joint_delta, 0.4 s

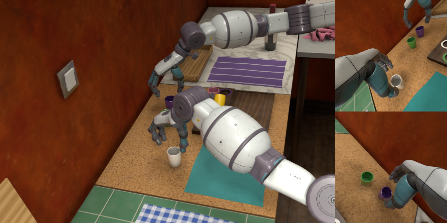R joints 85 36 -59 71 -126 59 -163, 942 -252 98, 0 1 -100, 98 21 0, 70, tips 21 13 153, 34 103 155, 9 103 154. L joints 75 25 -47 83 44 -69 11, 873 71 94, 1 -1 -100, -88 47 -1, 70, tips 22 -12 153, 34 -103 154, 9 -103 154. Torso joints 472. Camera 625 1017 916, 21 -79 -58, -98 -18 -10

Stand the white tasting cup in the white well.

R483496494486494473497488t500507500i500493500m500493500 L500500500500499500500501t500500500i500500500m500500500
